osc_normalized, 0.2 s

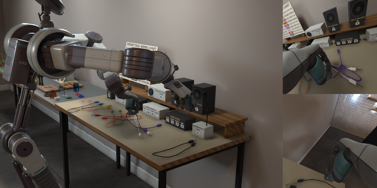R 577 -512 1040, 26 0 -97, -1 -100 0, 20, tips 24 30 133, 25 87 135, 9 54 93. L 559 -85 905, 9 -19 -98, -90 -43 0, 0, tips 24 -50 132, 28 -63 134, 8 -56 78. Base. Camera -589 -1731 1571, 57 78 -26, 81 -59 0

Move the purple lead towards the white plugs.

[0.000, 0.000, 0.000, 0.000, 0.000, 0.000, 0.66, 0.000, 0.000, 0.000, 0.000, 0.000, 0.000, 0.000, 0.000, 0.000, -0.253, 0.008, -0.203, 0.006, 0.008, -0.011, 1.00, 0.000, 0.000, 0.000, 0.000, 0.000, 0.000, 0.000, 0.000, 0.000, 0.000, 0.000, 0.000]
